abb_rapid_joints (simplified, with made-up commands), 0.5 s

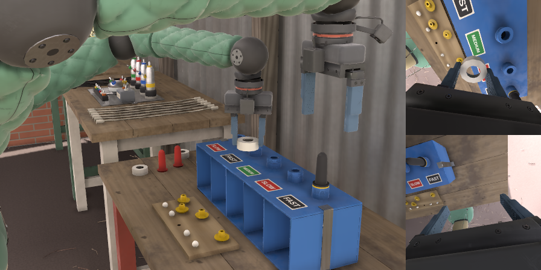R joints -23 133 32 96 128 -88 26, 721 -439 399, 0 0 -100, 0 -100 0, 110. L joints 112 20 -99 93 111 -88 129, 757 -73 245, -1 0 -100, 84 -54 -1, 52. Torso joints 478. Base. Camera 237 -1101 611, 35 89 -29, 93 -37 -2
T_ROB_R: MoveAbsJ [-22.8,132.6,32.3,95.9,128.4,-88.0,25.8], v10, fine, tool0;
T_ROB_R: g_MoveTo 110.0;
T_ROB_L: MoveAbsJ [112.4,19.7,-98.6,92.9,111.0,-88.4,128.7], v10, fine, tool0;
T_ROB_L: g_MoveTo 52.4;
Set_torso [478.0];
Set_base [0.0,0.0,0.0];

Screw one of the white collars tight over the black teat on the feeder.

T_ROB_R: MoveAbsJ [-22.7,132.6,32.3,95.9,128.4,-88.0,25.8], v10, fine, tool0;
T_ROB_L: MoveAbsJ [113.5,6.1,-98.8,73.8,113.5,-90.9,139.8], v300, fine, tool0;
T_ROB_L: g_MoveTo 42.5;
